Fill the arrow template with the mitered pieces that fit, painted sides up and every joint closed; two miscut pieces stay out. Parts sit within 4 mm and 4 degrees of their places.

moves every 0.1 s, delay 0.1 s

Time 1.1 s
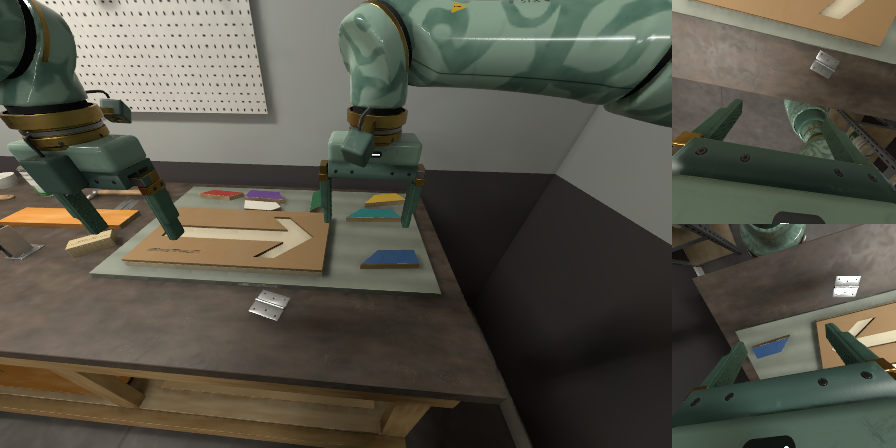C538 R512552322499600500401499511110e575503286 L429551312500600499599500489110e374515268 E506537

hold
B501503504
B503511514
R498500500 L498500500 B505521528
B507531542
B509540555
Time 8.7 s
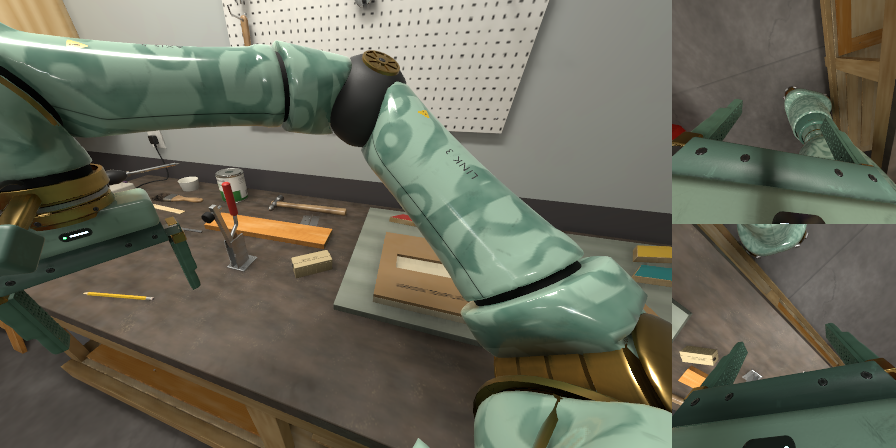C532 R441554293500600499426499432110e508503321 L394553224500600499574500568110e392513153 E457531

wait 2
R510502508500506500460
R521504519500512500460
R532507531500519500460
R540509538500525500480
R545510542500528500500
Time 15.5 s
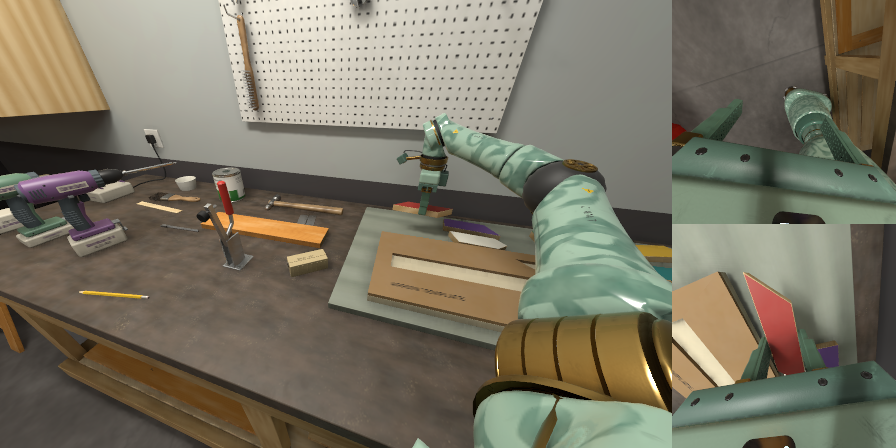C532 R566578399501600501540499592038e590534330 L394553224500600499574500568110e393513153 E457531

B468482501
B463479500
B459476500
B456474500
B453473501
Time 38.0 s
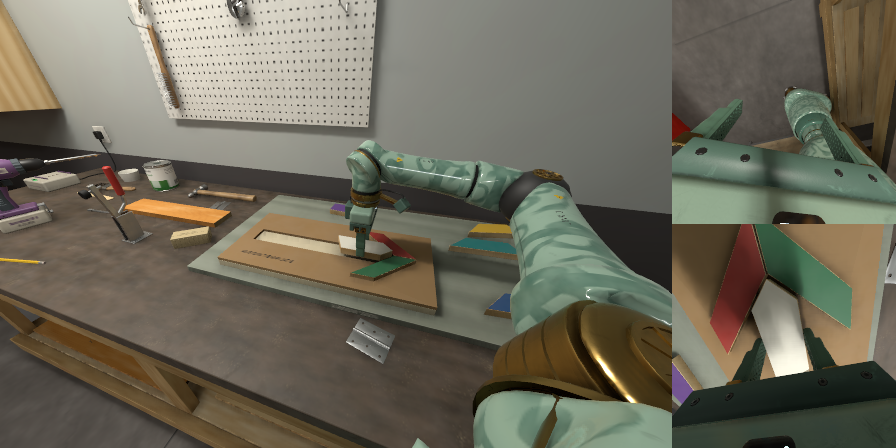C532 R517589366501600500469501405053e582539335 L394553224500600499574500568110e392513153 E457531

R503507499
R504505498
hold
hold
hold
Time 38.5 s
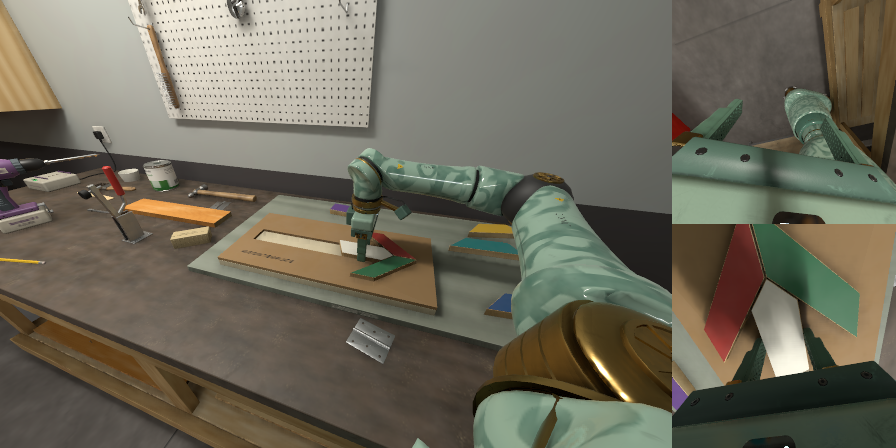C532 R518591366501600501470501405053e583540334 L394553224500600499574500568110e392513153 E457531

R501501500500500500515
hold
hold
hold
R500493500
R500481500
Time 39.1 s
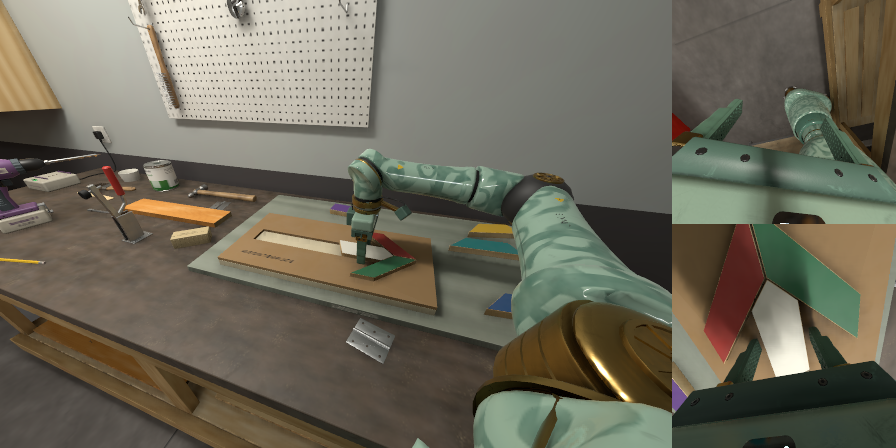C532 R519592366501600500469501405068e583540334 L394553224500600499574500568110e392513153 E457531

R510475503
R529477508500498500500
R544485512500497500504
R551493514500497500500
R553498514500497499500
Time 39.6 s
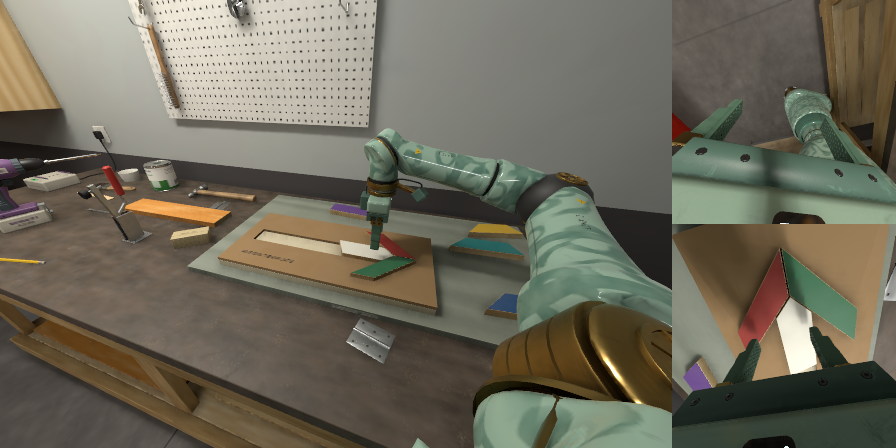C532 R531582369500600501472501404072e592540329 L394553224500600499574500568110e391513153 E457531

R554499515500496499500
R554499515500496499500
R554500515500497499500
R554500515500497499500
R554500515500496499500
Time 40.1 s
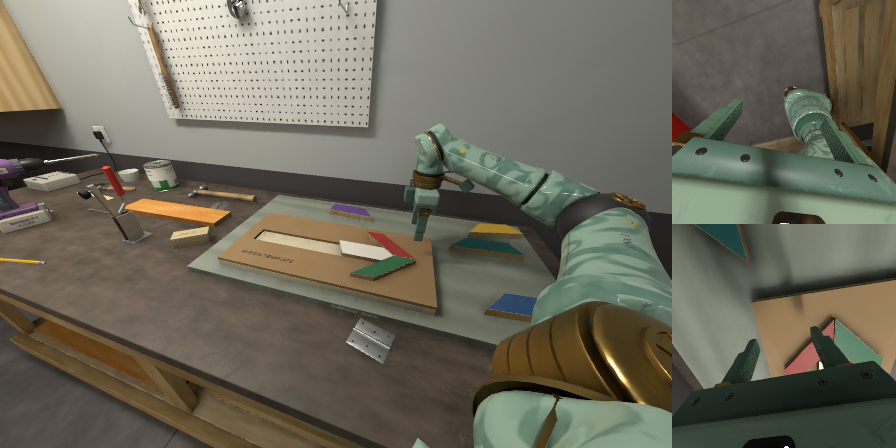C532 R557581376500600500478500402072e601544321 L394553224500600499574500568110e391513153 E457531

R554500515500496499500e509505491
R554500515500497499500e505505494 Le501498500
R554499516500497499500
R554499516501497499500
R555500515501496499500
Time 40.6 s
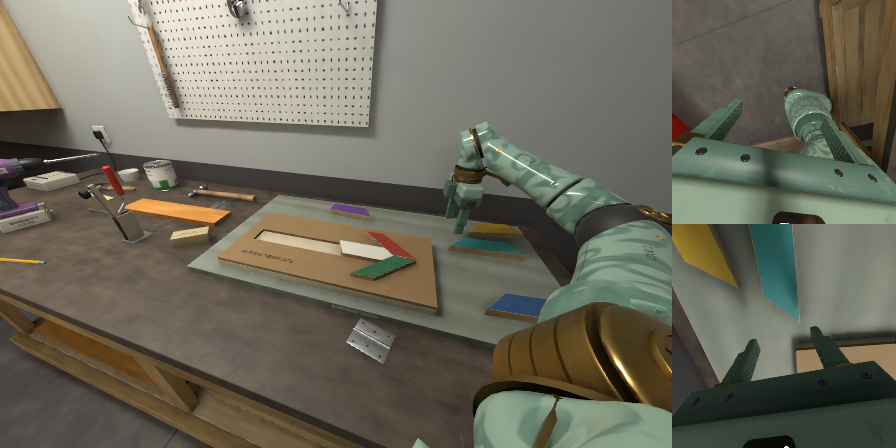C532 R588581385500600500485500401072e605545317 L394553224500600499574500568110e392513153 E457531

R554499515500496499500
R553500516500497499500
R552501516501497499500
R543504512501497499500
R529508507501498498500
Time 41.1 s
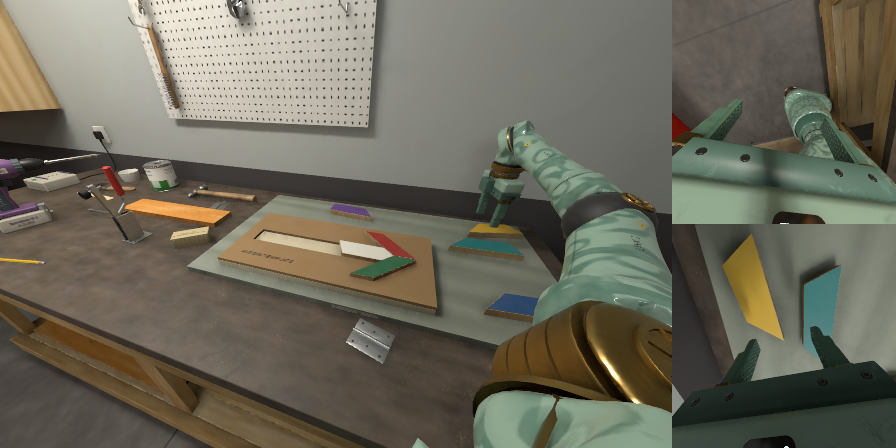C532 R616582392499600500491500400072e597541324 L394553224500600499574500568110e392513153 E457531

R516508505
hold
R502500501
hold
hold
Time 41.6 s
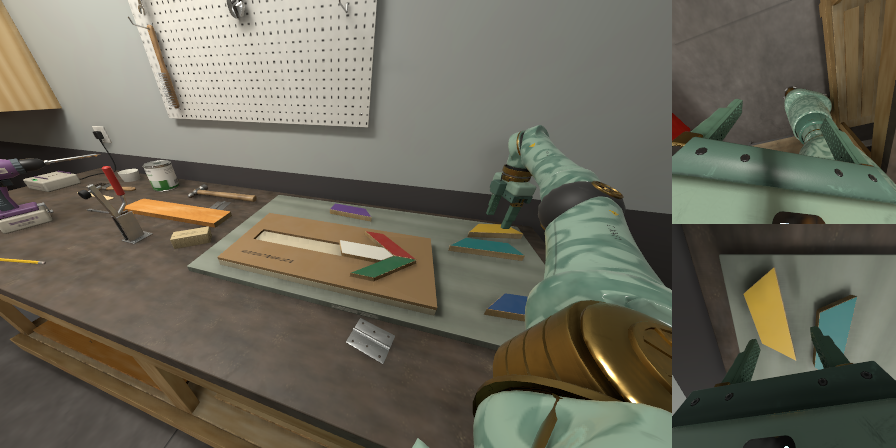C532 R621585393500600501492501400072e595541326 L394553224500600499574500568110e392513153 E457531

R505505506502500500496
R510512511505500500500
R509519512506500499500
R507523509506500499500
R504520504505500500500
